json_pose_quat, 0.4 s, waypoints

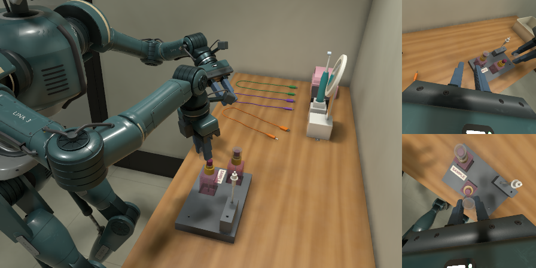R 487 -30 159, 14 15 -98, 72 -70 -1, 26. L 517 179 209, 62 -52 -58, -65 -76 -1, 25. Base. Camera 625 -741 662, -17 83 -53, 98 21 2
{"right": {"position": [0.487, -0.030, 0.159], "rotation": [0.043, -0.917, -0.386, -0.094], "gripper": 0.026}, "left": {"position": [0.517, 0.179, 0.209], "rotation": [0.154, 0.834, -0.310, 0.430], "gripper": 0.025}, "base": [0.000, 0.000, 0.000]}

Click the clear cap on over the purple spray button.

{"right": {"position": [0.489, -0.028, 0.157], "rotation": [0.041, -0.916, -0.389, -0.095], "gripper": 0.018}, "left": {"position": [0.518, 0.179, 0.209]}}
